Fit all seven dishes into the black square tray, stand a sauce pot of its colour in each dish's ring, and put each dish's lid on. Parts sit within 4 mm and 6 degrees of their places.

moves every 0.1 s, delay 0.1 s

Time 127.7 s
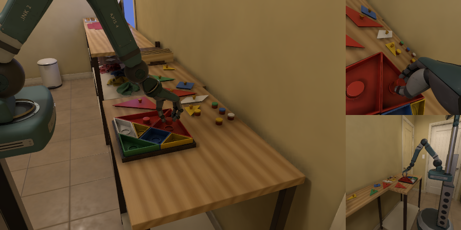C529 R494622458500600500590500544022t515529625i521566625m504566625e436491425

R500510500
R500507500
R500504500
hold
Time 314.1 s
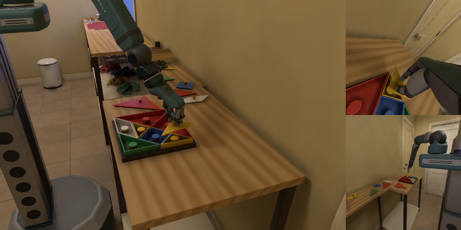C529 R500609433505599514575506434005t515533624i516560625m506544563e423490471

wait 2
R500501500499500499500
R499503500499500498500
R498504501499500497500
R499505501498500497500
R500508501499500497500
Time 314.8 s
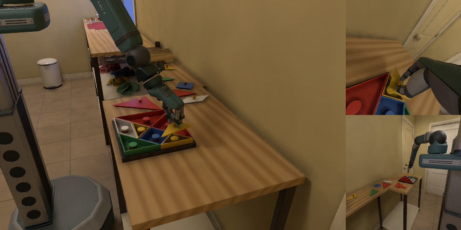C529 R500610433507599512575503434005t515533624i516560625m506544563e423490471

R500510501
R500510500500500499500
R499509500
R500506500
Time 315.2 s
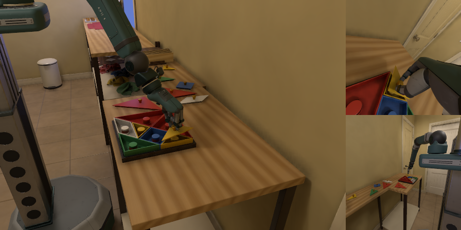C529 R500615433510599511575500434005t515533624i516560625m506544563e424494471

R500504500
R500504500
R499502499
R498501498
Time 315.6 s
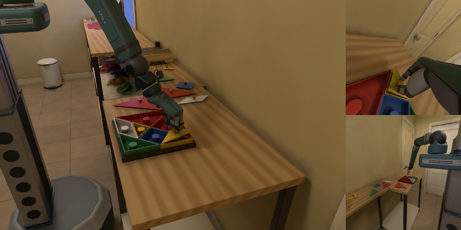C529 R500617433510599511575500434005t515533624i516560625m506544563e424496471

R498500498500501500500
R498500498
R498501499
R500504500
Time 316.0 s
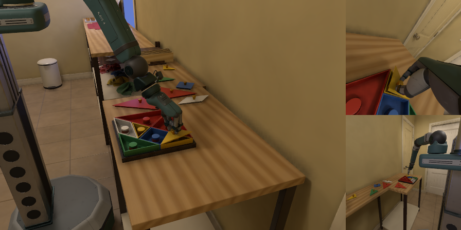C529 R499617432510599511575500433005t515533624i516560625m506544563e423496470

R501506501
R501506502
R501506503500499500500
R502506502
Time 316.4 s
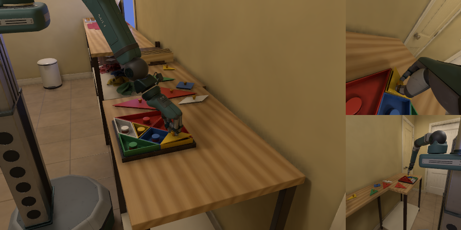C529 R499619433510599511575500434005t515533624i516560625m506544563e424498471

R502505502
R502503502
hold
R501501501
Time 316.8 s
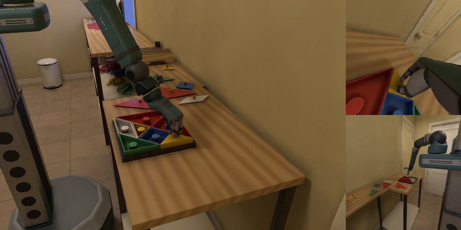C529 R500621433510599511575500434005t515533624i516560625m506544563e424500471

hold
R500501501
hold
Rt501504499i501496499
Rt500501500i500499500
Rt500498500i500502500
Rt500496500i500504500
Rt500494500i500506500m500500502
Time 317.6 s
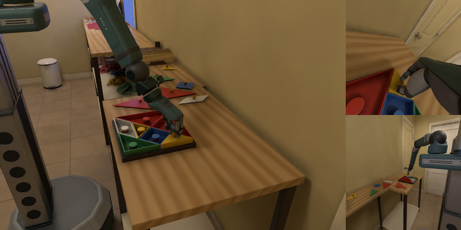C529 R500621434510599511575500434007t515531624i515562625m506544563e424500471

Rt500494500i500506500m500500504
Rt500496500i500503500m500499508
Rm500499507
Rm500500503
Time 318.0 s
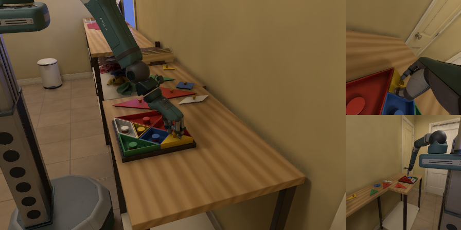C529 R500621434510599511575500434015t515526624i516568625m506543569e424500471

Rm500500502
Rm500500502
hold
Rm500500502
R500494500m500501502
R500483500
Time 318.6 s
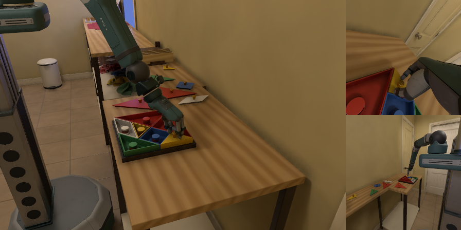C529 R500620434510599511575500434016t515525624i516568625m507543573e424499471

R500477507499498500500
R500481523499494501500
R500489539498490502500
R500496551497487503500
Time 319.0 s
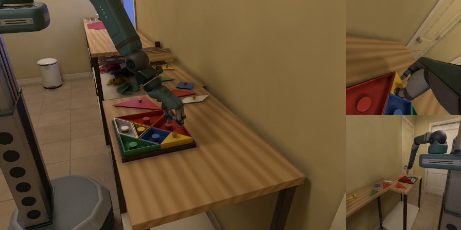C529 R500613443508599510580499441016t515525624i516568625m507544574e425489475

R500499558497485503500
R501499561497485503500
R500500561497484503500
R500500561497484503500
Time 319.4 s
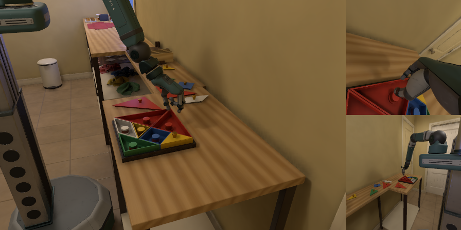C529 R499612468502600505592500461016t515525624i516568625m507544574e429483487

R501500562497484502500
R501500562496483502500
R499501562496483502500
R500500563497483502500
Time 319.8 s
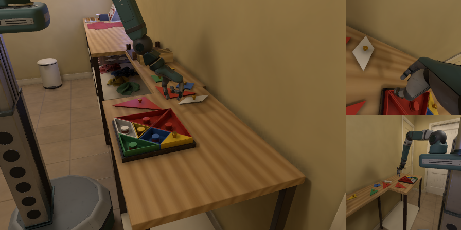C529 R499612491499600500598501482016t515525624i516568625m507544574e431481497

R500500563497483502500
R499500562496482501500
R499500562496482501500
R499500562497483501500
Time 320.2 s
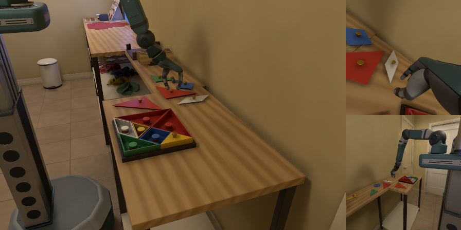C529 R498612517498600493600503509016t515525624i516568625m507544574e432480512

R499502559497484501500
R499505554497485500500
R499509541498489500500
R499516521499495500500
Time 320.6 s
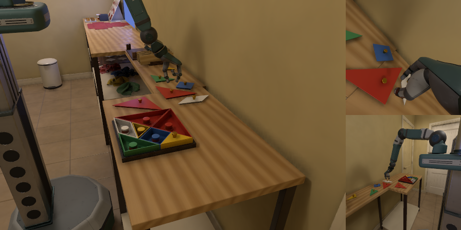C529 R498614540499599487595505532016t515525624i516568625m507544574e432481526

R500517507500498500500
R500510502
hold
hold
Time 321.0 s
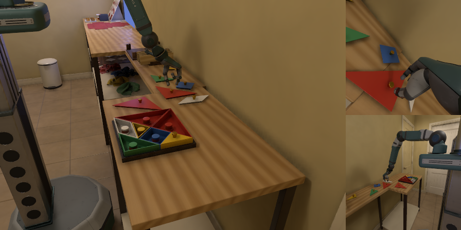C529 R497619543499599487594505535016t515525624i516568625m507544574e433487529

hold
hold
hold
hold
hold
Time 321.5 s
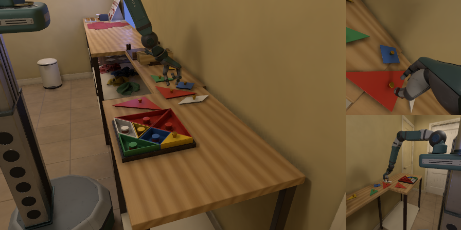C529 R497619543499599487594505535016t515525624i516568625m507544574e433487529

hold
hold
R498510502
R496519505500499500500
R497521504
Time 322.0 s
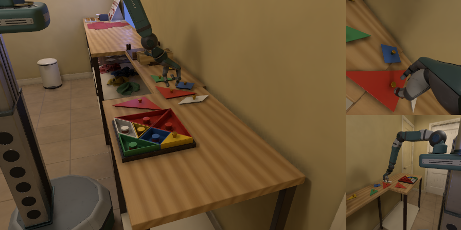C529 R497622544499599487594505535016t515525624i516568625m507544574e433488529

R499517502
R500509501
R499503500
hold
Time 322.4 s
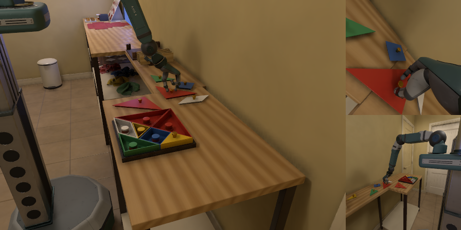C529 R496628545499599487593505536016t515525624i516568625m507544574e434494530

hold
Rt500504500i500495500
hold
Ri500495500
Rt500503501i500495500
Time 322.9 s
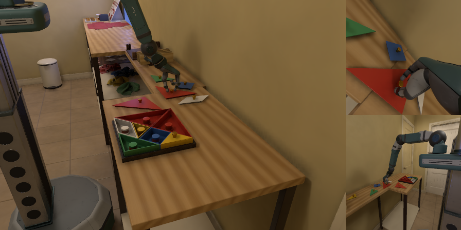C529 R496628545499599487593505536011t515528624i516564626m507544574e434494530

Rt500503501i500495500
Rt500504500i500494500
Rt500506500i500498500
Rt500505499i501495499
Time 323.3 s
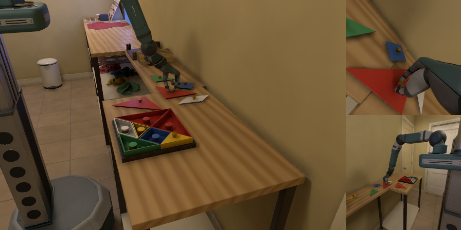C529 R496628545499599487593505536006t515531625i515560626m507544574e434494530

Rt501510497i502490496m500500497
Rt501514495i502485494
Rt501515495i502485494m500500497
Rt501516495m500500497
Rm500500497
Rm500500497
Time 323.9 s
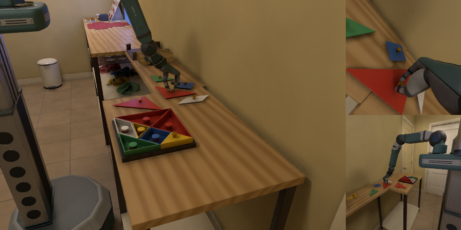C529 R496628545499599487593505536004t515532625i516559625m507544569e434495530

Rt501511497i502490497m500500497
R500498500t501508498i501493498m500500497
R500486500m500500497
R500473500m500500497
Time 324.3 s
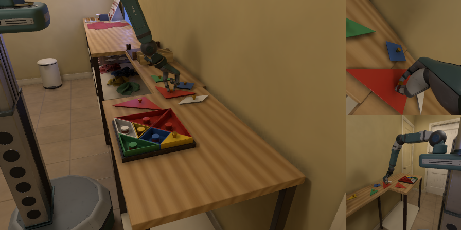C529 R496626545499599487593505536005t515532625i516559626m507544566e433492530

R500465499
R500463494500502500500t501509497i502491497
R500471478501506500500t501511497i502490497m500501499
R499481461502511500500t501512496i502488496
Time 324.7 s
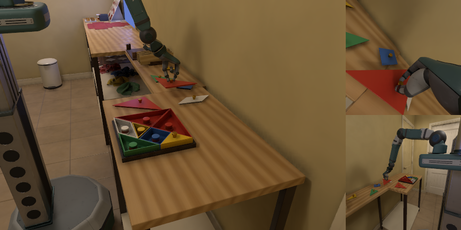C529 R496611541499599488595504532005t515532624i516559626m507545564e431479527

R499491450503514499500t501513496i502487495
R499497445503515499500t501514496i502485495
R498500443503515499500t502515496
R498501442502515499500m500500499
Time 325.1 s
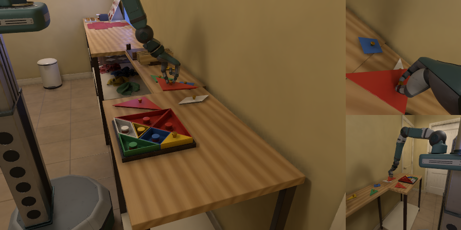C529 R496609518499600493599502510005t515532624i516559626m507545563e431476515

R498501442502515499500
R498500442503515498500
R498500442503515498500
R498500443502515498500
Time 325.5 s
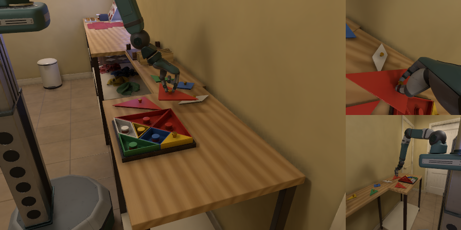C529 R495609497500600497600500490004t515533624i516559626m507545562e431476504

R498500443502515498500
R497500443502514498500
R497500444502514498500
R497500449502513498500
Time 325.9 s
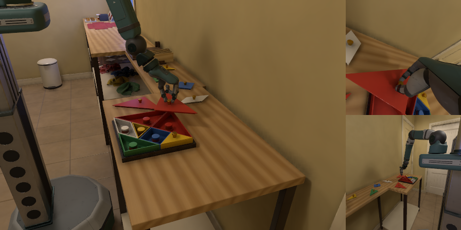C529 R495610470503600502594498466004t515533624i516559626m507545562e428479488

R498500459501510498500
R498500470501507498500
R498500484
R499499494
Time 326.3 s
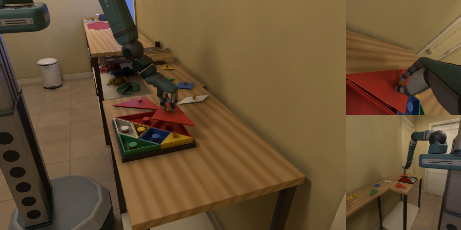C529 R494610457505600503589497455004t515533624i516559626m507545562e426481481

hold
R500499500500500500500
R500500500
hold
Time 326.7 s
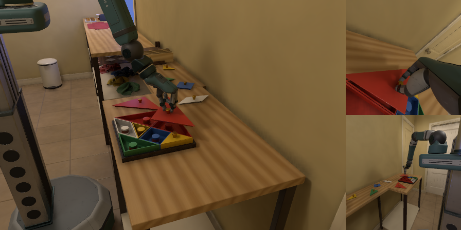C529 R494610457505600503589497455004t515533624i516559626m507545562e426481481

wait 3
R500500500500501499500
R500500500500501498500
R499501501501502497500
R499501501502503497500
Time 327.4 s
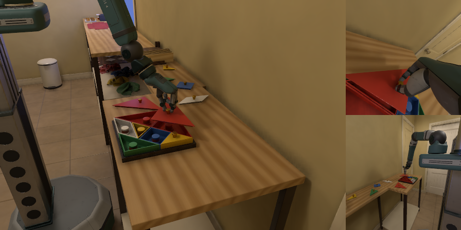C529 R495610457506600503589495455004t515533624i516559626m507545562e426481481

R499502501502503497500
R499503501501503496500
R499506500501503497500
R499508500501502498500t503514495
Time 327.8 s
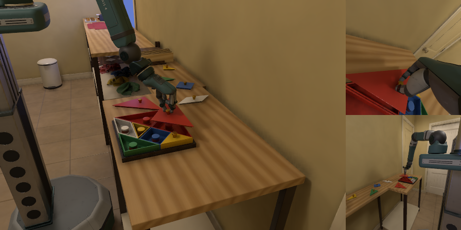C529 R494611457512599505586492450004t515533624i516559626m507545562e426482481

R500508500
R500508500
R500507500
R500505500
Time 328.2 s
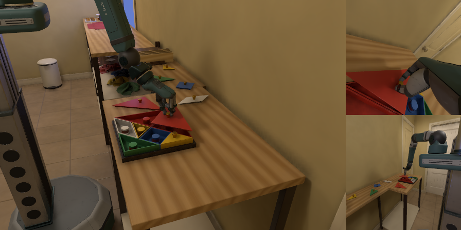C529 R494615457513599505585491449005t516533624i516559626m507545562e427486480

R500503500
R500503500
R499502500
R497501500
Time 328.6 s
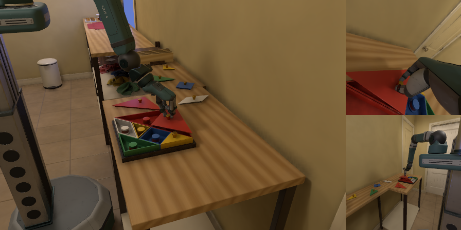C529 R494616457514599505585491449005t516533624i516559626m507545562e427487480

R496500499500501500500
R497500499
R500502500501500501500
R501504501501500503500
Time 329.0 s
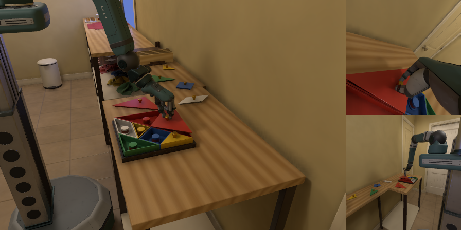C529 R493617457514599505585491448004t516533624i516559626m507545562e427487480

R502505501502500504500
R502505501502500503500
R502505501501500503500
R502505501501499503500
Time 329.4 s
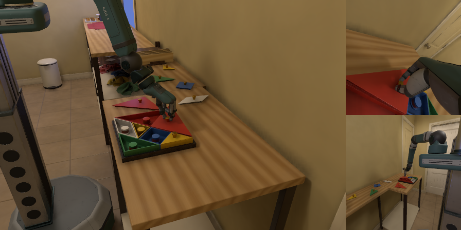C529 R494619457508599508585497448004t516533624i516559626m507545562e428489480

R502504501
R503501501
R502500501
hold
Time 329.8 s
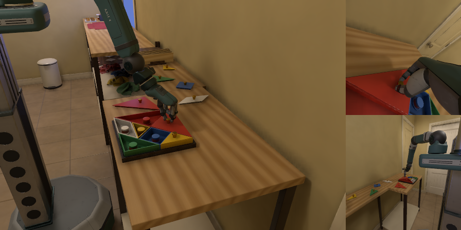C529 R495621458506599508586499449005t516533624i516559626m507545562e428491481

hold
R500501500500500501500t502507498i501492497
Rt500499500i500499500
Rt500498500i500502500
Rt500496500i500504500
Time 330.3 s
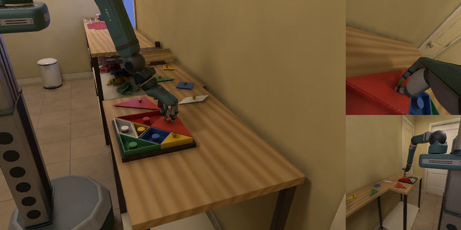C529 R495621458506599509586500449007t516531624i516560626m507545562e428491481

Rt500493500i500510499m500500502
Rt500493500i499510499m500497504
Rt500497500i499505500m500499506
Rm499500506
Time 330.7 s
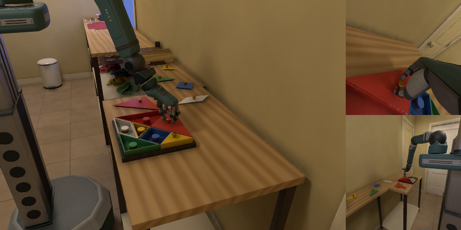C529 R495621458505599509586500449017t515524624i515569625m507543565e428491481

Rt500501500m499500506
Ri500499500m500500505
Rm500499503
Rm500500502
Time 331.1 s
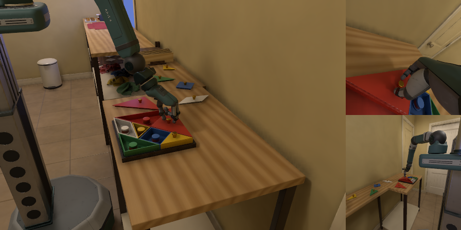C529 R495621458506599509586500449016t516525624i515569626m506543573e428491481

Rm500500502
R500493500
R500481500
R502477510501500499500
R505483528502498498500
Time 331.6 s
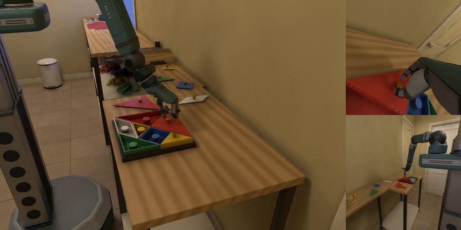C529 R495616458506599509586499449016t516525624i515569626m506543574e427485482

R508492544503497498500
R510498554504496498500
R511500558505496498500
R510500560505496498500
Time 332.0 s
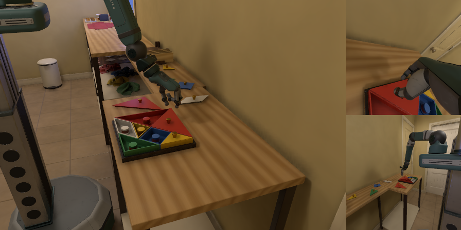C529 R498612478509599514588499453016t516525624i515569626m506543574e430482493

R511500561505496498500
R511500561506496498500
R511500562506496498500
R511500562506495498500
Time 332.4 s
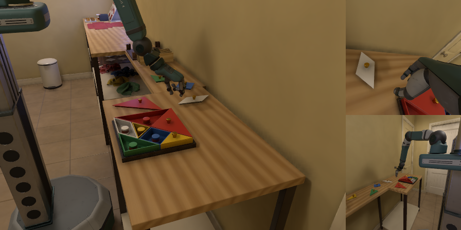C529 R502612501510597522591500458016t516525624i515569626m506543574e432482503

R511500562505495498500
R511500561506496499500
R511500561506496499500
R510501560506496499500
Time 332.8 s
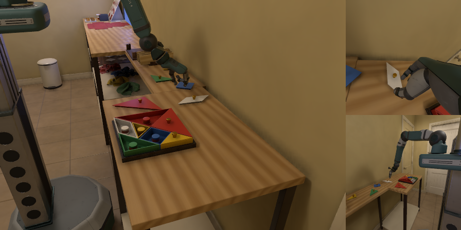C529 R507612528510595530593501464016t516525624i515569626m506543574e434485517

R510500560506497499500
R511500561506497500500
R510502557506497500500
R509505552505497500500
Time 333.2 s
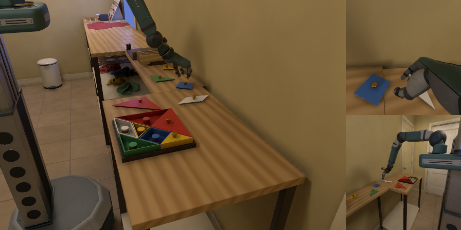C529 R511612554509592539595504470016t516525624i515569626m506543574e433490530

R506511537504498500500
R503518518
R501517505
hold
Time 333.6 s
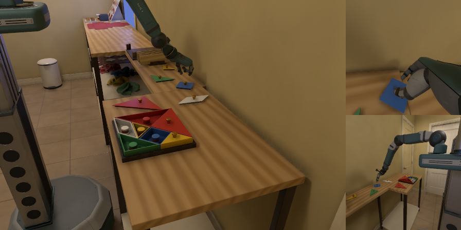C529 R514618570507590544596506472016t516525624i515569626m506543574e432500538

R499502500
hold
hold
hold
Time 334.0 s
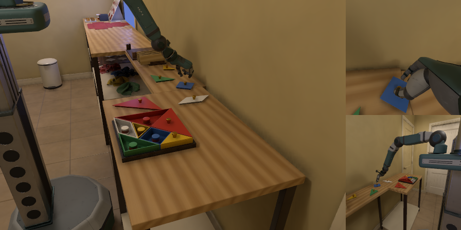C529 R514620571507589544596506472016t516525624i515569626m506543574e432501538

R500509499
R499519499
R499521500
R500516500
